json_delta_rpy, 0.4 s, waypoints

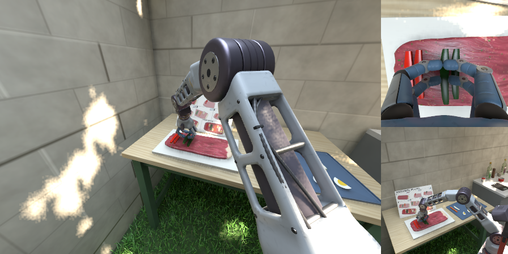R 1000 175 57, 29 -12 -95, -35 -94 1, 0, tips 18 -10 128, 18 6 127, -18 14 131, -18 -15 131. Base. Camera 333 186 460, 89 -4 -46, -4 -100 0

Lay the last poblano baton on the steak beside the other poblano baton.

{"arm": {"position": {"x": 0.0, "y": 0.0, "z": -8.0}, "rotation": {"roll": 0.1, "pitch": -0.1, "yaw": 0.0}, "thumb": {"thumb_x": 0.0, "thumb_y": -0.5, "thumb_z": -0.4}, "index": {"index_x": 0.0, "index_y": -0.1, "index_z": 0.1}, "middle": {"middle_x": 0.0, "middle_y": -8.9, "middle_z": -4.8}, "ring": {"ring_x": 0.0, "ring_y": 8.9, "ring_z": -4.8}}, "base": {"forward": -0.4, "left": 0.1, "turn_left": 0.0}}
